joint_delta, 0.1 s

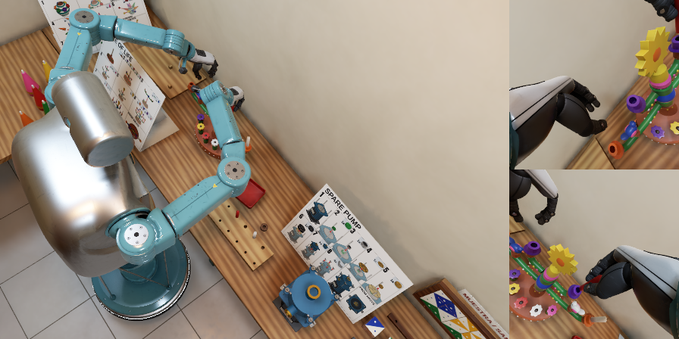R joints 90 -3 -87 74 52 -74 65, 535 115 305, 0 1 -100, 96 27 1, 4, tips 15 36 125, 21 55 126, 4 56 125. L joints 87 64 -91 102 63 -52 41, 541 320 262, 0 -1 -100, -99 12 0, 29, tips 15 -25 124, 21 -69 126, 4 -69 125. Torso joints 374. Base. Camera 50 -596 1532, 31 34 -89, 85 -53 10

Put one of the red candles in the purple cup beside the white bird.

R488511500512489514511496t501506499i499496498m500498500 L500500500500500500500501t500500500i500500500m500500500
